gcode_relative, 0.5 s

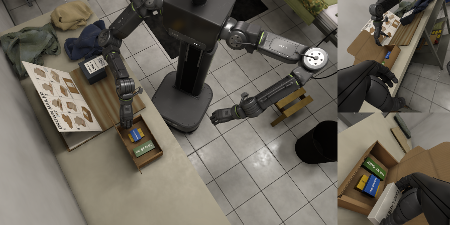R 544 -103 955, 15 -18 -97, 76 65 -1, 77, tips 13 -8 104, 17 82 106, 3 82 105, -11 82 102, -23 78 91. L 351 300 1036, 0 0 -100, -47 88 0, 30, tips 13 -18 104, 18 -61 106, 3 -61 105, -10 -61 102, -23 -63 92. Base. Camera 840 242 2189, -32 -14 -94, -47 88 3

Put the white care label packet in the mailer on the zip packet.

T1 G91 G1 X55.9 Y105.3 Z-15.2 A-0.1 B0.2 C-21.1 S61.9
T1 M100 (thumb) -1.3 -1.3 -0.8
T1 M100 (ring) 0.6 -1.4 0.9
T2 G91 G1 X0.1 Y0.9 Z-0.3 A0.0 B0.0 C0.0 S30.0
